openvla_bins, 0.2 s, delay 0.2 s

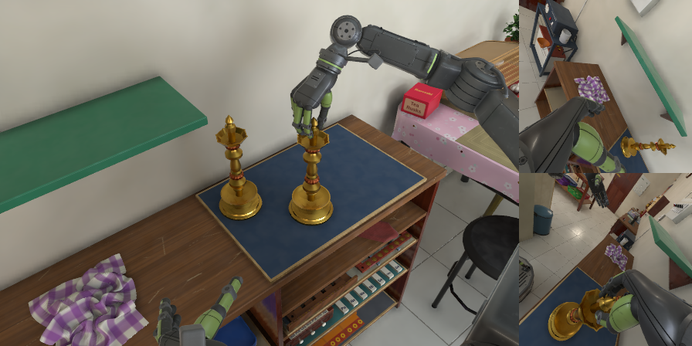R 128 -105 944, 6 75 66, -77 46 -45, 21, tips 15 29 124, 24 65 126, 6 65 125, -10 40 66, -21 39 60. L -86 178 577, 8 -47 88, 88 -38 -28, 96, tips 15 12 123, 21 -106 124, 4 -106 125, -13 -107 122, -28 -104 102. Base. Camera 841, -6 -75 -66

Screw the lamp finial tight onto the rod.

128 128 128 128 128 128 6 128 130 127 127 127 127 128 126 127 128 128 127 129 128 127 128 128 128 128 128 128 255 128 128 128 128 128 128 128 128 128 128 128 128 128 128 128 128 128 128
